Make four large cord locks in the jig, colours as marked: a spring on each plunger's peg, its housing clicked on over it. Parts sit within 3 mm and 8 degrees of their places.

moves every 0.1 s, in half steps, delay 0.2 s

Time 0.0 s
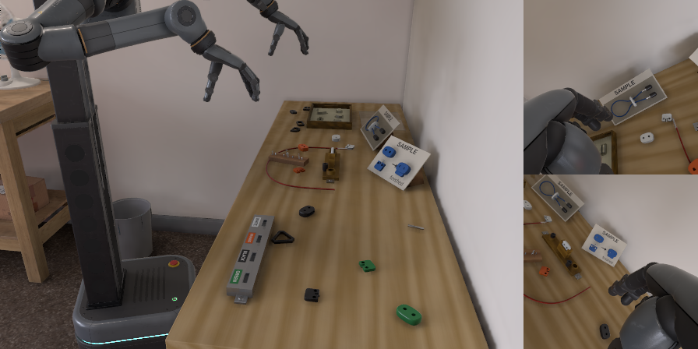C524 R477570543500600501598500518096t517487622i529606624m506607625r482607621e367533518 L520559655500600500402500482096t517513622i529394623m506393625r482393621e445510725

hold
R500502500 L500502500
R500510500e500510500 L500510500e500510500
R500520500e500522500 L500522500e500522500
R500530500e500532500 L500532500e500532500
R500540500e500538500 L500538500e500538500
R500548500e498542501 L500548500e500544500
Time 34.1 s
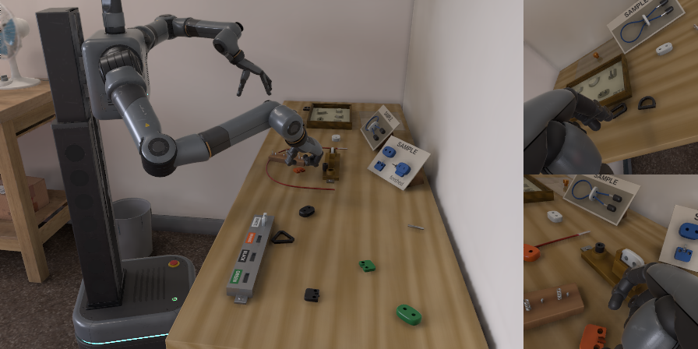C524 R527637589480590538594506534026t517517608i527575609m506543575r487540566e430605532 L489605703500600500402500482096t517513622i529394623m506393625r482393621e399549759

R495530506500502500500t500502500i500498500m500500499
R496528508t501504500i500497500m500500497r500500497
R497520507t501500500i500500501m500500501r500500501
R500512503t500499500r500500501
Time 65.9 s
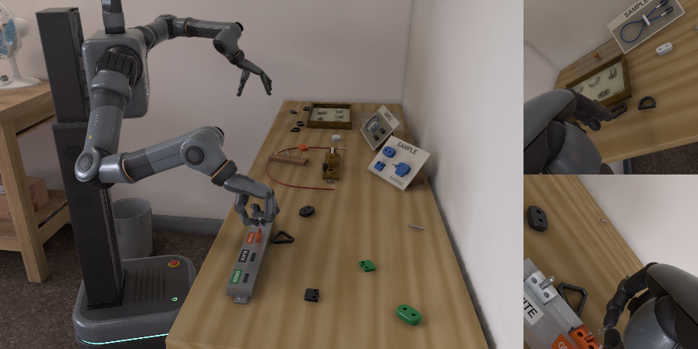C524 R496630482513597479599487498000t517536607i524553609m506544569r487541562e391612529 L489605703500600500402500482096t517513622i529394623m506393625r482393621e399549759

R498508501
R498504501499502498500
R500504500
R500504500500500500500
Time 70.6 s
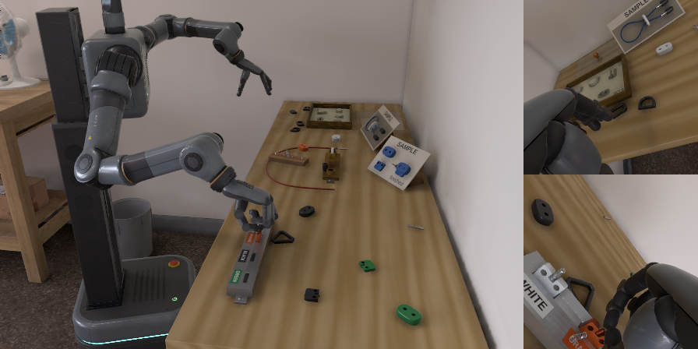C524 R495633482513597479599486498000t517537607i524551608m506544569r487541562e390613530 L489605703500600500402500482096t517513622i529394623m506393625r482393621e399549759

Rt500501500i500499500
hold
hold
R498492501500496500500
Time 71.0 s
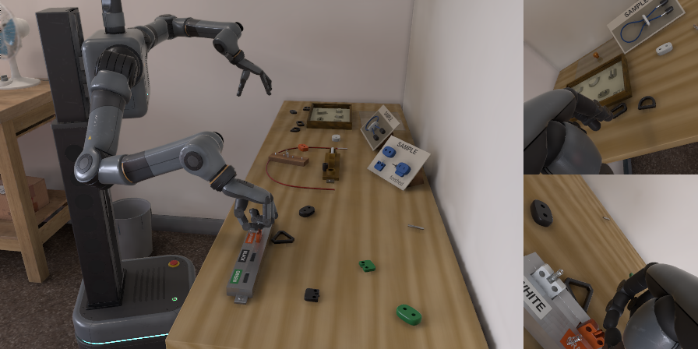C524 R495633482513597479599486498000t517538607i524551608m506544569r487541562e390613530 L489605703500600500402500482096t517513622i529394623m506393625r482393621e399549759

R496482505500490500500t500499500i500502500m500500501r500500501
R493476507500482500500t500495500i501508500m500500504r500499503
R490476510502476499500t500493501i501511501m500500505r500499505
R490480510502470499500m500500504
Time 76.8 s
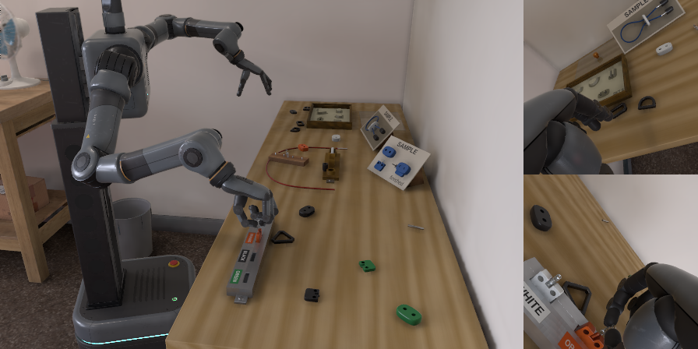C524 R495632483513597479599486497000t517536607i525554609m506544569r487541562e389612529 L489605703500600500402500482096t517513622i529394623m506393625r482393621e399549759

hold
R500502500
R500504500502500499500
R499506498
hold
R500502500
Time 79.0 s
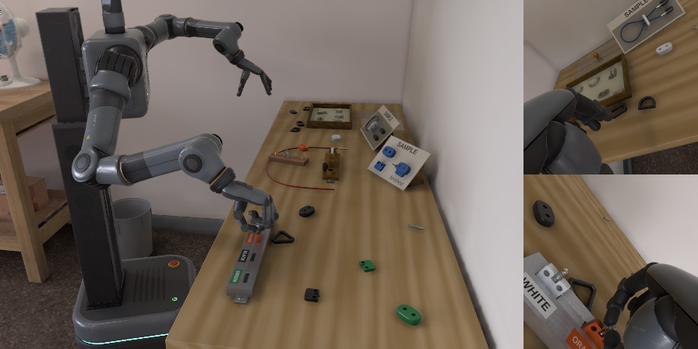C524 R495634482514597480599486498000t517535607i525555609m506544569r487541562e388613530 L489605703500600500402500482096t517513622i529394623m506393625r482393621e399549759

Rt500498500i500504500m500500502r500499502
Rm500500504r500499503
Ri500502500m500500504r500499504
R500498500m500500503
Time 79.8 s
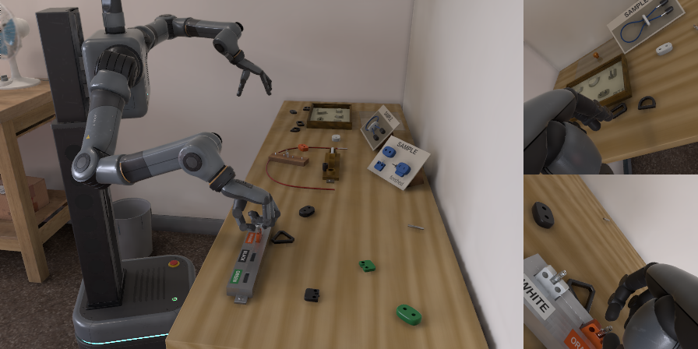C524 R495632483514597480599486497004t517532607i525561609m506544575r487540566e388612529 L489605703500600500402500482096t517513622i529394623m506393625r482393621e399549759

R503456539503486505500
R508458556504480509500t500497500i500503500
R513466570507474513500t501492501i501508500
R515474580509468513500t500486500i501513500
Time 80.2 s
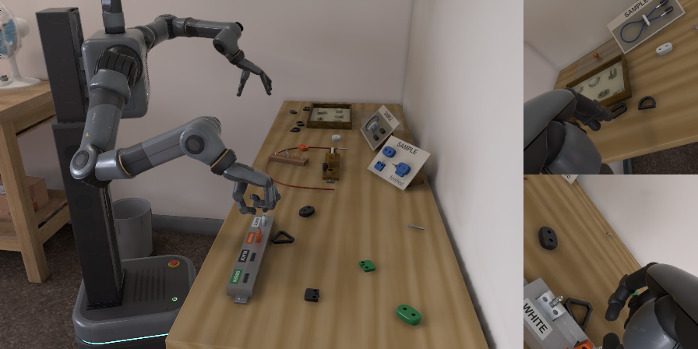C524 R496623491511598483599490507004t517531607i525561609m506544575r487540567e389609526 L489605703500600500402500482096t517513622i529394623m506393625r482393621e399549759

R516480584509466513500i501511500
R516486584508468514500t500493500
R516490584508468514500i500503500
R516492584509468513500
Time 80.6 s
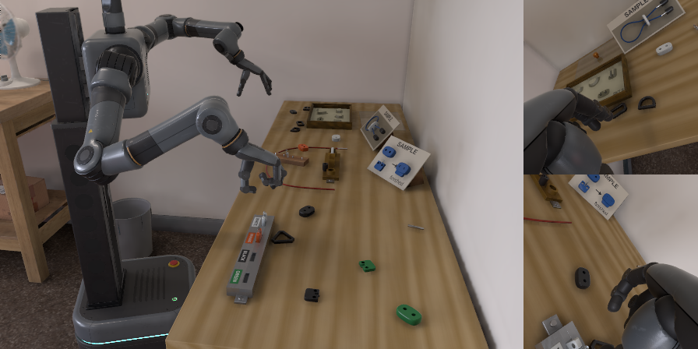C524 R499619509504599491595499530024t517518607i526574609m506544575r487540567e395605522 L489605703500600500402500482096t517513622i529394623m506393625r482393621e399549759

R516494584510466515500
R516496584509466516500
R518498583509468513500
R517498586509468513500
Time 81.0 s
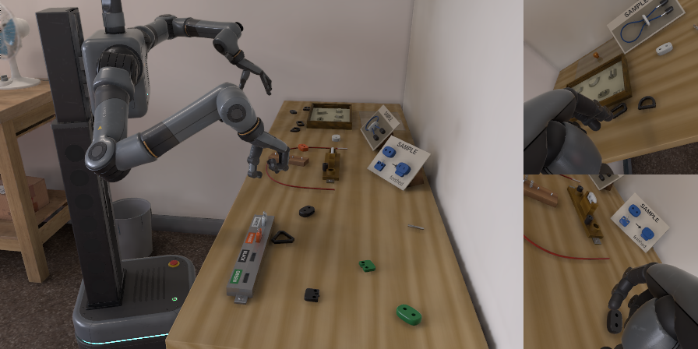C524 R502617528495600497584506554025t517518608i527575609m506544575r487540567e404602520 L489605703500600500402500482096t517513622i529394623m506393625r482393621e399549759

R517500586509468513500
R516500584509468513500e559496514
R517500586509468513500e563498519
R517502586508468514500e565496522
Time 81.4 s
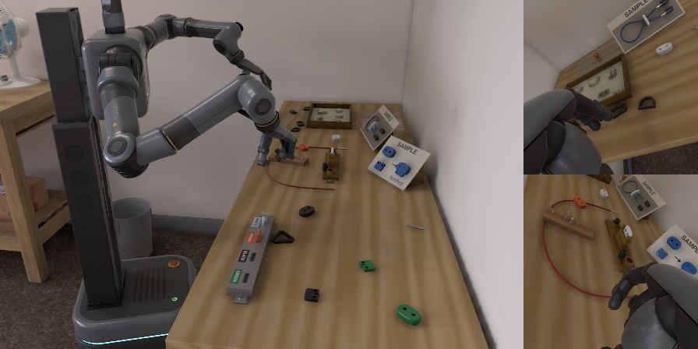C524 R505617547485599501568510573025t517518608i527575609m506544575r487540567e416600521 L489605703500600500402500482096t517513622i529394623m506393625r482393621e399549759

R516504584508468514500
R517504586509468513500
R517508586509468513500
R516510587509466513500e563480529
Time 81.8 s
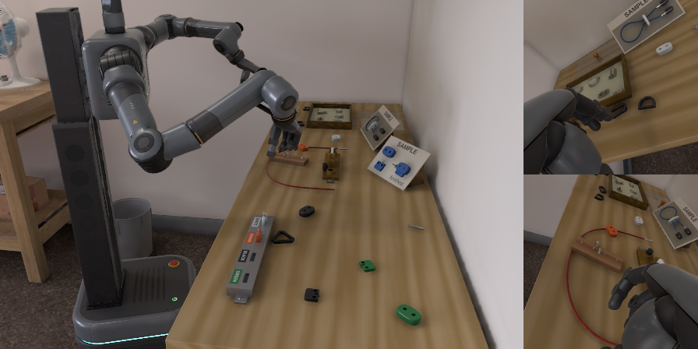C524 R509618566474596501546511588025t517518608i527575609m506544575r487540567e431599527 L489605703500600500402500482096t517513622i529394623m506393625r482393621e399549759

R516514587509468513500e562480535
R516518584509470513500e562482542
R515522580508470511500e557482543
R513520570507474510500e550488546
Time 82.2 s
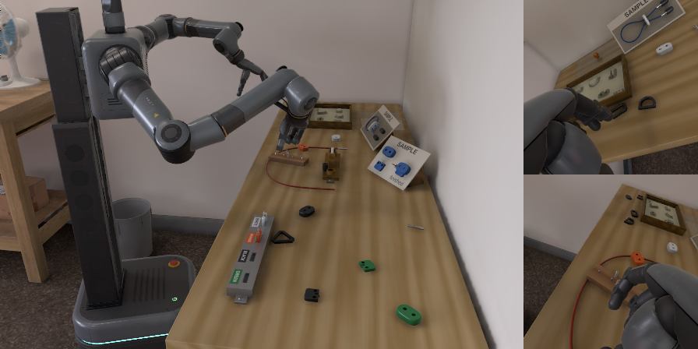C524 R512621585463593500522509597025t517518608i527575609m506544575r487540567e445595536 L489605703500600500402500482096t517513622i529394623m506393625r482393621e399549759

R510516552505482507500
R507510534503488505500
R502504516
hold
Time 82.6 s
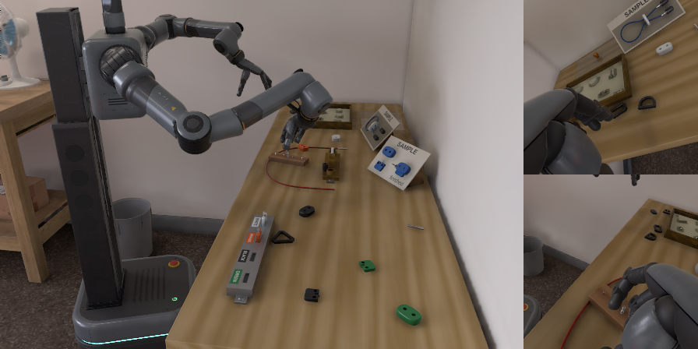C524 R514625597458590497506507600025t517518608i527575609m506544575r487540567e454593544 L489606703500600500402500482096t517513622i529394623m506393625r482393621e399549759

hold
hold
hold
R500490500e500490500 L500490500e500490500
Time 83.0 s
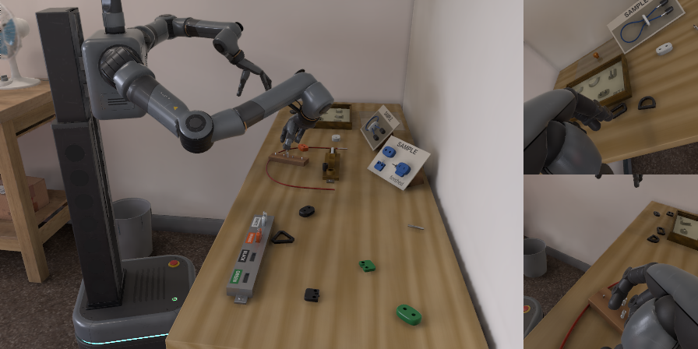C524 R514625597458590497506506600025t517518608i527575609m506544575r487540567e454594545 L489605703500600500402500482096t517513622i529394623m506393625r482393621e399549759

R500474500e500474500 L500474500e500474500
R500458500e500460500 L500458500e500460500
R500450500e502454499 L497450500e500454500
R500448500e502456499 L500448500e500456500
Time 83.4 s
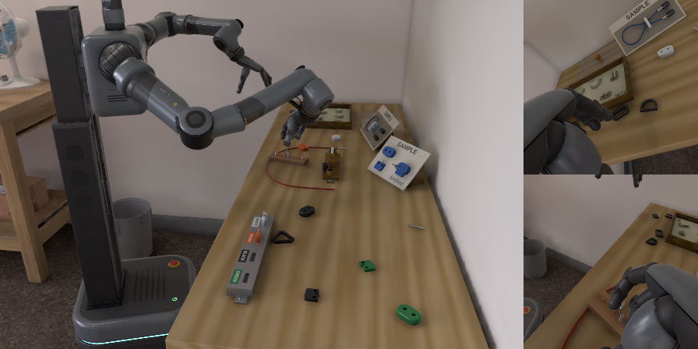C524 R514620597458590497506506600025t517518608i527575609m506544575r487540567e454589545 L489600703500600500402500482096t517513622i529394623m506393625r482393621e399544759

R500456500e500460500 L500456500e500460500
R500462500e500462500 L500462500e500462500
R500470500e498464501 L500470500e500464500
R500484500e498474501 L500482500e503474500
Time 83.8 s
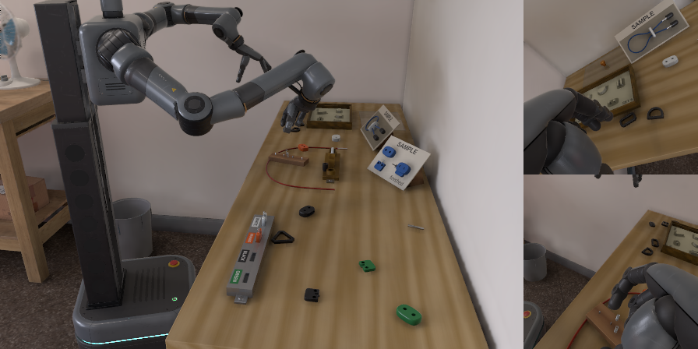C524 R514609597458591497506506600025t517518608i527575609m506544575r487540567e454579545 L489590703500600500402500482096t517513622i529394623m506393625r482393621e399535759

hold
hold
hold
hold
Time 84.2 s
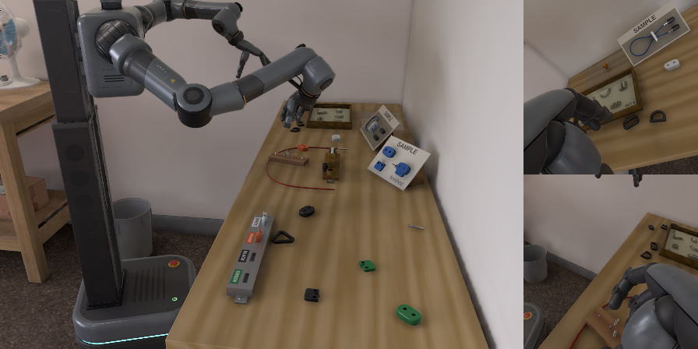C524 R514608597458590497506506600025t517518608i527575609m506544575r487540567e454576545 L489588703500600500402500482096t517513622i529394623m506393625r482393621e399532759

hold
B500500498
B500500492
B500500485
R499500498 B500500477
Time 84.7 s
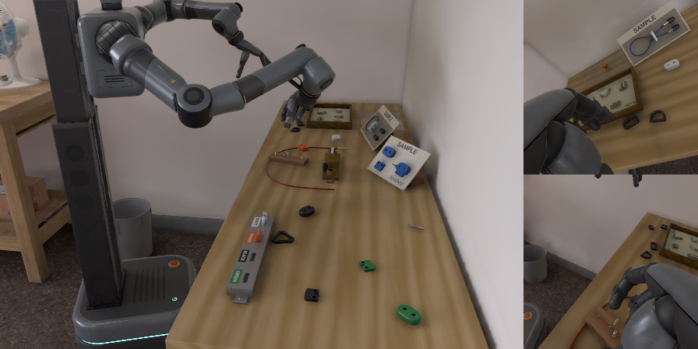C524 R514607597458591497506506600025t517518608i527575609m506544575r487540567e453576544 L489588703500600500402500482096t517513622i529394623m506393625r482393621e400532759

L500500497 B500500471
B500500465
R499498498 L500500497 B500500460
B500500455
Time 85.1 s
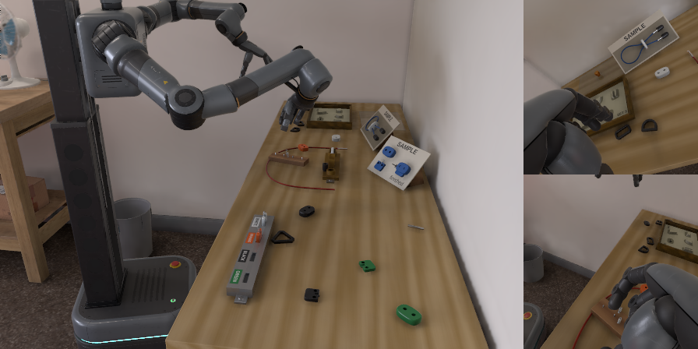C524 R511607587457591500513506599025t517518608i527575609m506544575r487540567e446576538 L494588694500600500401500489096t517513622i529394623m506393625r482393621e410532756

R499500498 B500500450
B500500444
B500500439
R499500498 B500500435
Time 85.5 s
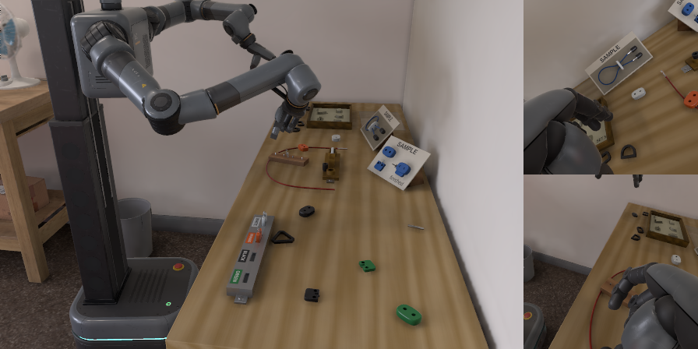C524 R503607567458590506527506596025t517518608i527575609m506544575r487540567e431576527 L502588675500600500400500504096t517513622i529394623m506393625r482393621e429532748

L499498498 B500500431
B500500427
L499500498 B500500424
R499500498 B500500421
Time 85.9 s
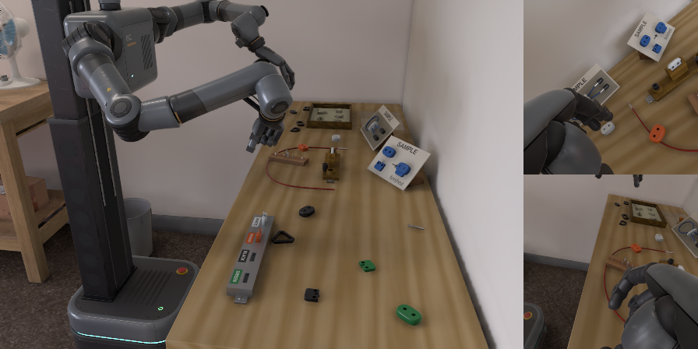C524 R488607541460590514546506589025t517518608i527575609m506544575r487540567e408576517 L509588648500600500403500524096t517513622i529394623m506393625r482393621e452532733

B500500418
B500500416
B500500416
B500500415
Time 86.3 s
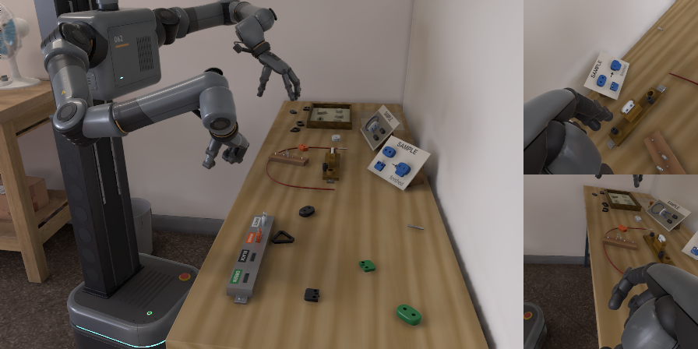C524 R463608516465590524566506575025t517518608i527575609m506544575r487540567e379576511 L509588614500600500411500546096t517513622i529394623m506393625r482393621e475532710

R498498501 B500500414
B500500414
B500500416
B500500417
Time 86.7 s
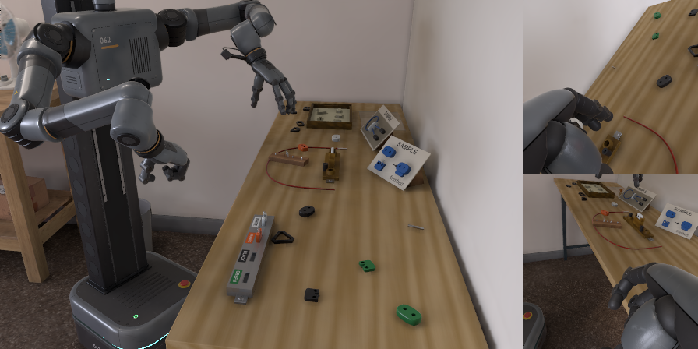C524 R430607496472590532583506556025t517518608i527575609m506544575r487540567e348576513 L500588579500600500426500567096t517513622i529394623m506393625r482393621e492532681

B500500419
B500500421
B500500424
B500500427
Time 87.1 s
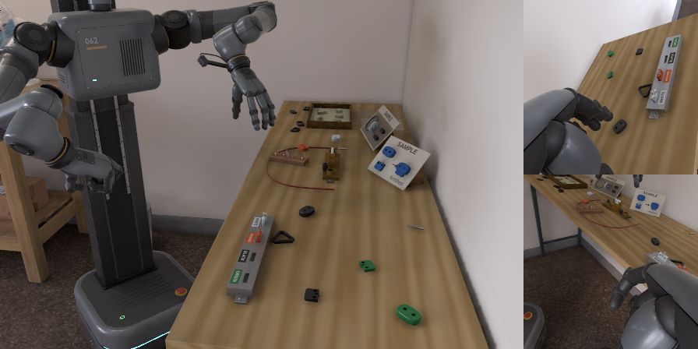C524 R395607485481590538594506533025t517518608i527575609m506544575r487540567e320576522 L483588548500600500445500584096t517513622i529394623m506393625r482393621e500532650

B500500431
B500500436
B500500440
R503500500 B500500445
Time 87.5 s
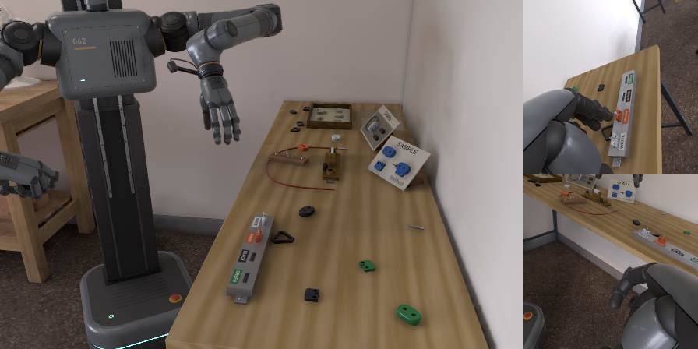C524 R363607483489590541599506512025t517518608i527575609m506544575r487540567e298576535 L462588526500600500464500593096t517513622i529394623m506393625r482393621e501532622

B500500450
B500500456
B500500462
B500500468
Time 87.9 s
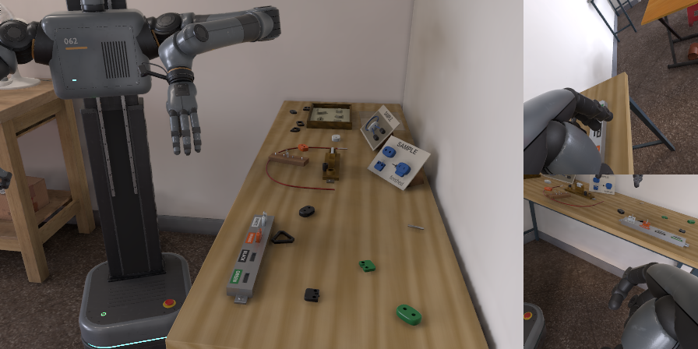C524 R339608486496590542600506496025t517518608i527575609m506544575r487540567e284576547 L444588512500600500480500598096t517513622i529394623m506393625r482393621e498532601

L504500502 B500500474
R503498500 B500500480
B500500486
B500500493
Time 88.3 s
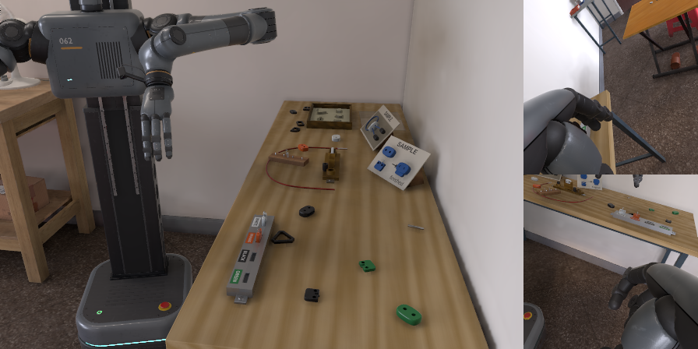C524 R326608490500591543599506486025t517518608i527575609m506544575r487540567e278576554 L433588506500600500489500599096t517513622i529394623m506393625r482393621e496532591

R502500499 B502500498
B507500501
L502500499 B515500501
B523500501
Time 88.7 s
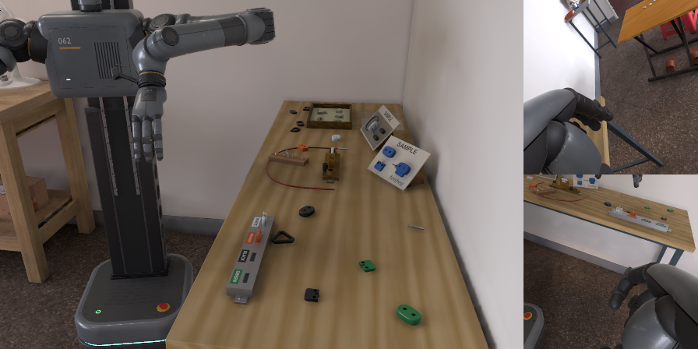C524 R323607490501591542599506484025t517518608i527575609m506544575r487540567e277576554 L431588505500600500491500600096t517513622i529394623m506393625r482393621e495532588

B531500500
B538500500
B544500499
B550500499
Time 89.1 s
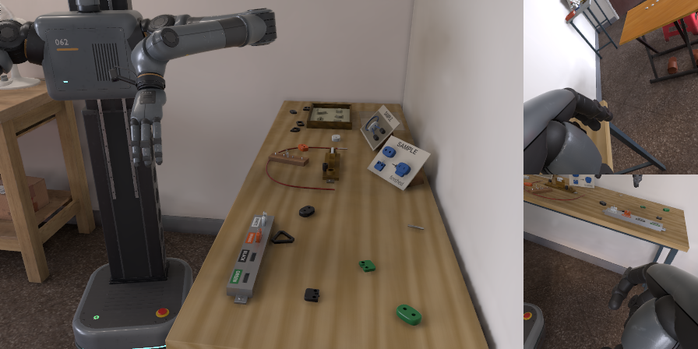C524 R325607479501591542599506485025t517518608i527575609m506544575r487540567e278576541 L432588494500600500491500600096t517513622i529394623m506393625r482393621e496532576

B555500499
B559500500
B563500500
B566500499
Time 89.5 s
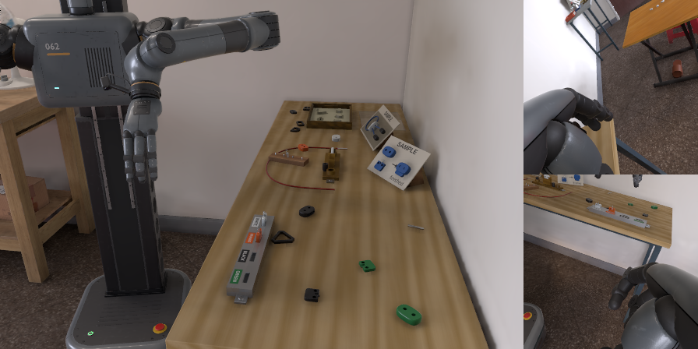C524 R326607457501591542599506484025t517518608i527575609m506544575r487540567e280576518 L434588471500600500491500600096t517513622i529394623m506393625r482393621e498532552

L500500500 B567500499
B568500499
B568500499
B566500499
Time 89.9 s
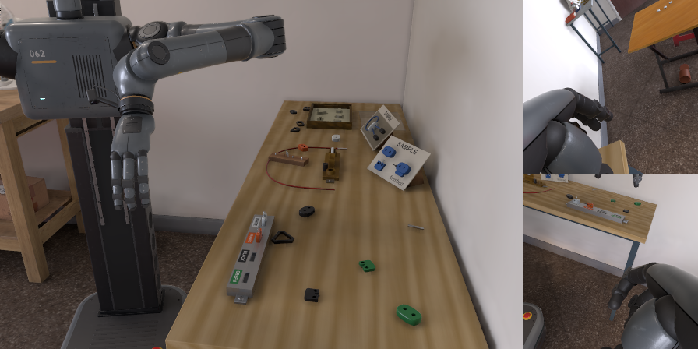C524 R328607428501591543599506484025t517518608i527575609m506544575r487540567e282576489 L436588442500600500492500600096t517513622i529394623m506393625r482393621e501532522

B564500500
B561500500
B557500500
B552500499
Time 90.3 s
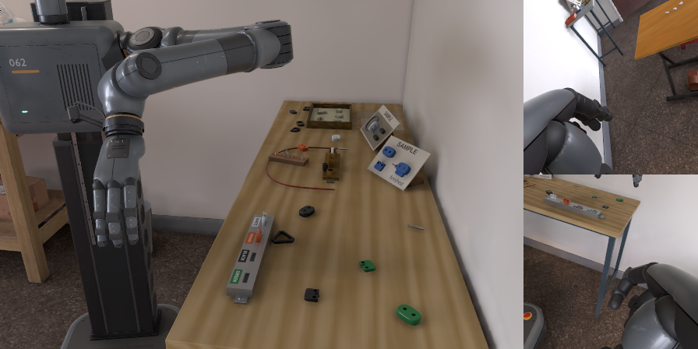C524 R330608399501590543599506484025t517518608i527575609m506544575r487540567e284576461 L438588413500600500492500600096t517513622i529394623m506393625r482393621e503532494

B547500499
B541500499
B534500500
B526500500
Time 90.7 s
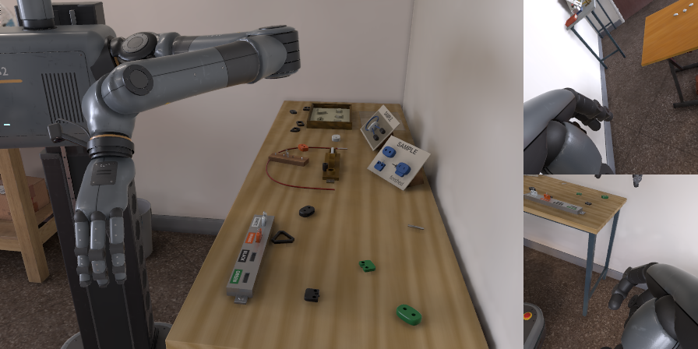C524 R332608376501590543599506484025t517518608i527575609m506544575r487540567e286576440 L440588390500600500492500600096t517513622i529394623m506393625r482393621e504532473

B519500500
B511500500
B504500501
B500500505
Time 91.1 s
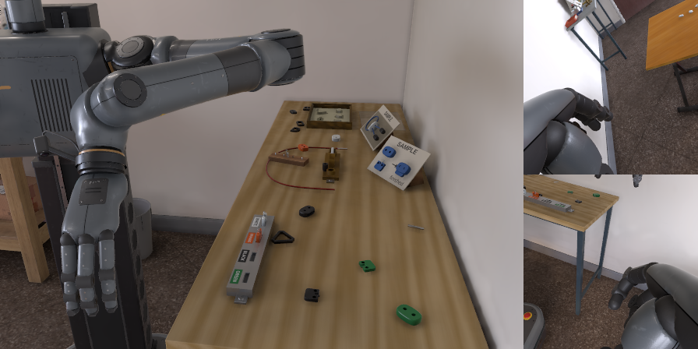C524 R333608366501590543598506484025t517518608i527575609m506544575r487540567e287576431 L440588380500600500492500600096t517513622i529394623m506393625r482393621e505532464

B500500513
B500500523
R503500498 B500500531
R504500499 L504502499 B500500538
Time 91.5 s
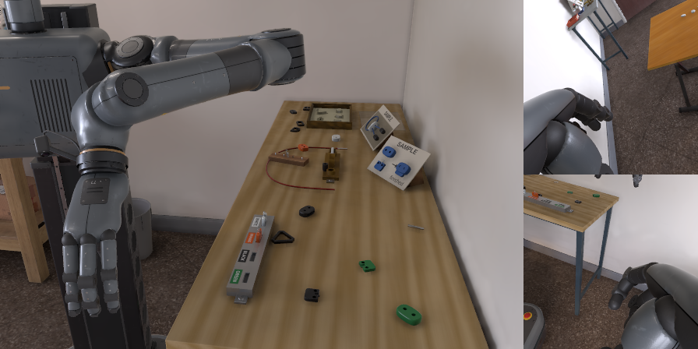C524 R336607365500591542599506486025t517518608i527575609m506544575r487540567e289576428 L443588381500600500490500599096t517513622i529394623m506393625r482393621e506532468

B500500545
B500500551
R501500502 B500500557
R502500499 L501500502 B500500562
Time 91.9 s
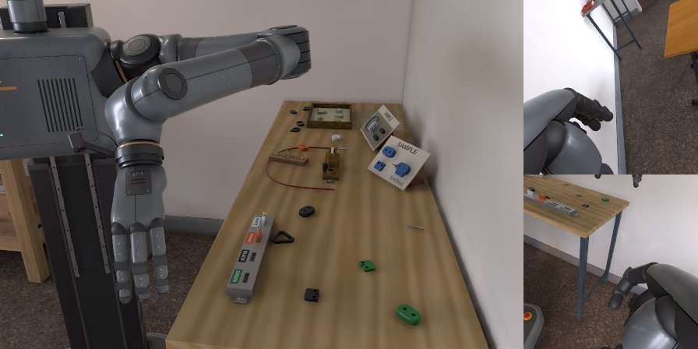C524 R354607360495590542600506498025t517518608i527575609m506544575r487540567e300576417 L458588390500600500478500597096t517513622i529394623m506393625r482393621e510532485

B500500568
R503498500500498500500 B500500573
B500500576
B500500579
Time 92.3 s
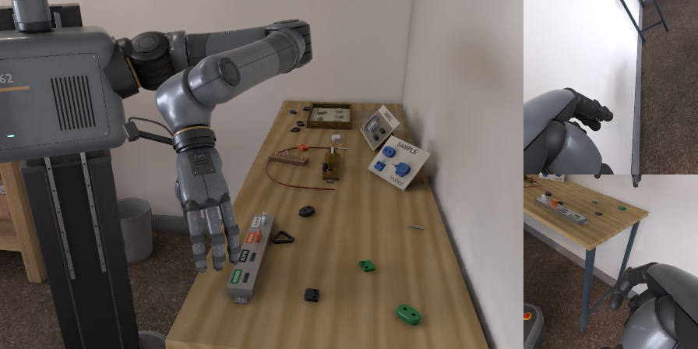C524 R382608358487590541598506518025t517518608i527575609m506544575r487540567e320576402 L479588407500600500459500591096t517513622i529394623m506393625r482393621e512532512

L501500502 B500500581
B500500583
B500500584
B500500583
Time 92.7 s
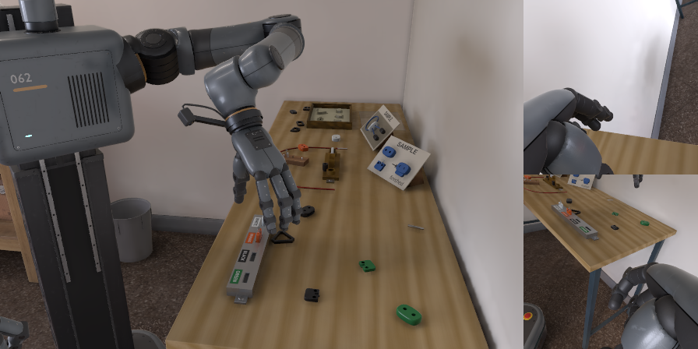C524 R418607363477590536591506541025t517518608i527575609m506544575r487540567e347576390 L500588433500600500439500579096t517513622i529394623m506393625r482393621e506532543

B500500582
B500500580
B500500577
B500500573
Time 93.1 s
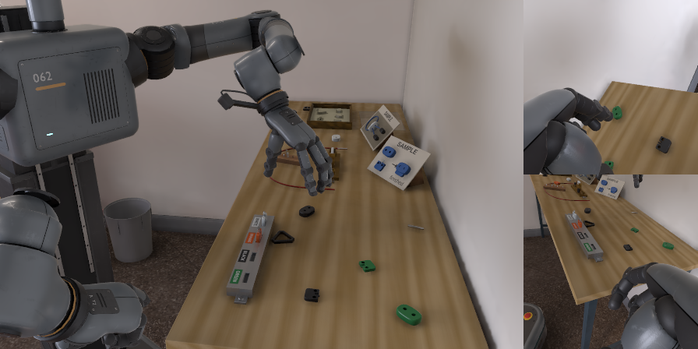C524 R452607376469590529578506563025t517518608i527575609m506544575r487540567e377576386 L514588465500600500421500561096t517513622i529394623m506393625r482393621e493532573

B500500569
B500500565
L499498498 B500500559
R497500500 B500500552
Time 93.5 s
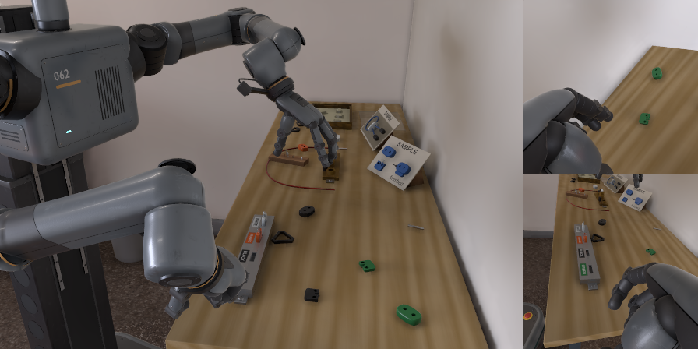C524 R479607395463590522562506578025t517518608i527575609m506544575r487540567e402576388 L520588495500600500410500543096t517513622i529394623m506393625r482393621e476532596

B500500545
B500500538
R499500498 B500500531
L499500498 B500500523
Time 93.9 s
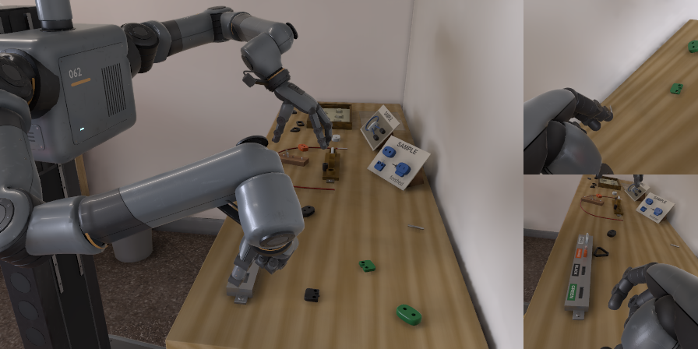C524 R494607412460590516549506587025t517518608i527575609m506544575r487540567e419576392 L519588517500600500404500528096t517513622i529394623m506393625r482393621e462532608

R499500498 B500500515
R498500497500502500500 L499500496 B500500507
hold
hold
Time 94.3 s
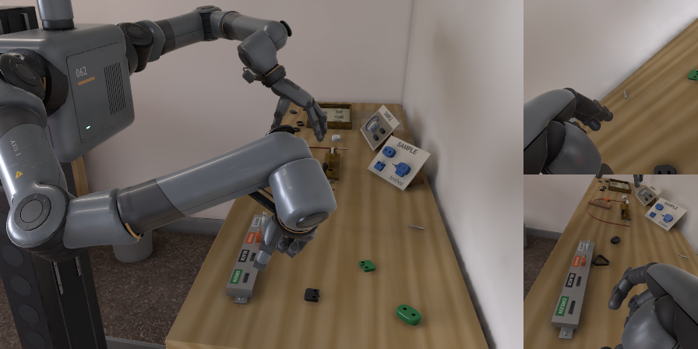C524 R500607419460590513544506590025t517518608i527575609m506544575r487540567e424576394 L518588526500600500402500522096t517513622i529394623m506393625r482393621e457532612

hold
hold
hold
R500506500e500506500 L500506500e500506500
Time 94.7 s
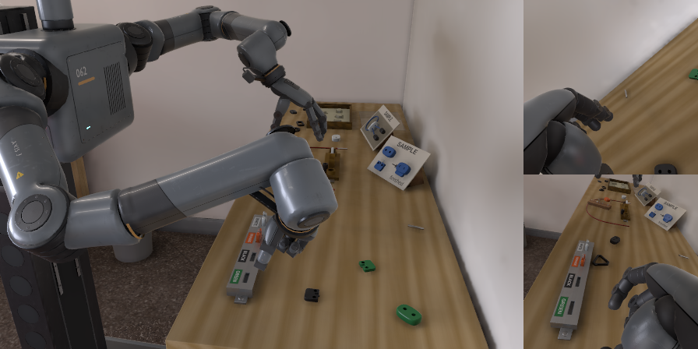C524 R500607418460590514545506589025t517518608i527575609m506544575r487540567e424576394 L518588525500600500402500522096t517513622i529394623m506393625r482393621e457532612

R500522500e500522500 L500520500e500522500
R500536500e500538500 L500536500e500538500
R500544500e500544500 L500546500e500544500
R500544500e500544500 L500546500e500544500
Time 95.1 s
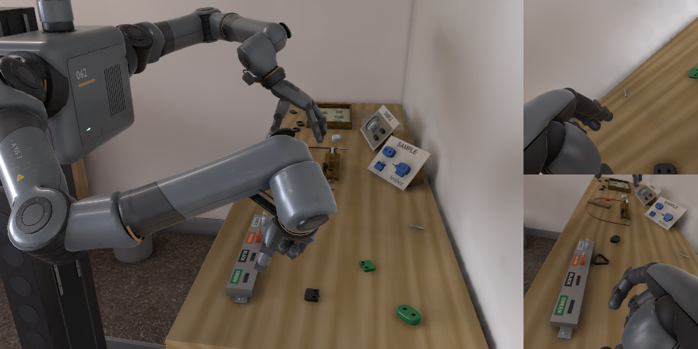C524 R499611419460590514545506589025t517518608i527575609m506544575r487540567e424581394 L518591525500600500402500522096t517513622i529394623m506393625r482393621e457536612

R500538500e500540500 L500536500e500540500
R500522500e500526500 L500520500e500524500
hold
hold
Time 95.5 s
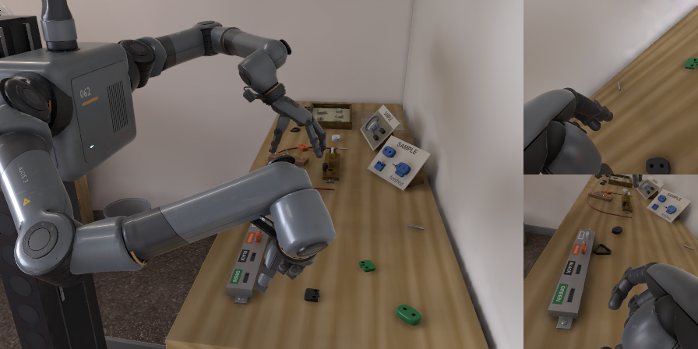C524 R500620418460590514545506589025t517518608i527575609m506544575r487540567e424589394 L518600525500600500402500522096t517513622i529394623m506393625r482393621e457544612

hold
hold
hold
R510508507
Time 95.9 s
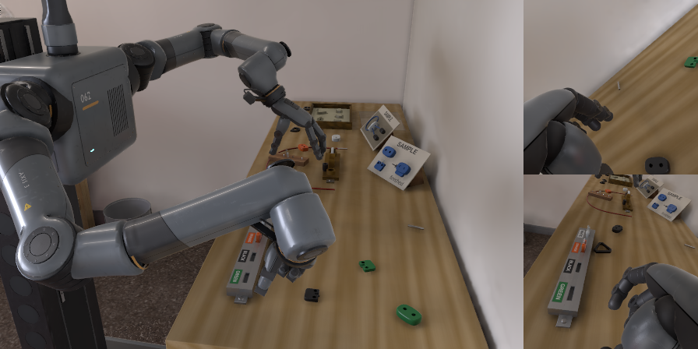C524 R500620418460590514545506589025t517518608i527575609m506544575r487540567e424589394 L519600525500600500402500522096t517513622i529394623m506393625r482393621e457544612

R523514518
R542518531500498500500
R557522543500496500500
R570528550500496500500
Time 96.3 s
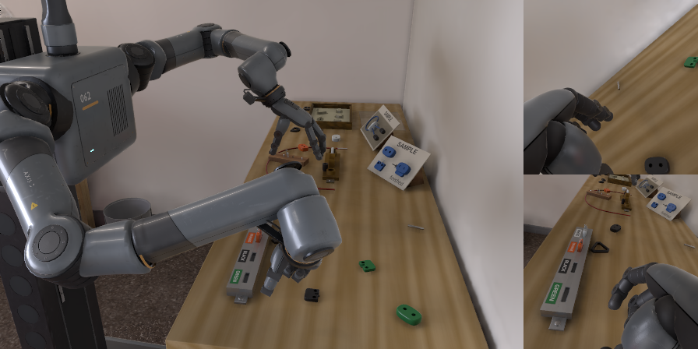C524 R505622422459590514544506590025t517518608i527575609m506544575r487540567e429588397 L518600525500600500402500522096t517513622i529394623m506393625r482393621e457544612

R573534554500496500500
R564542548
R550548538499498498500
R532542524 L497500500
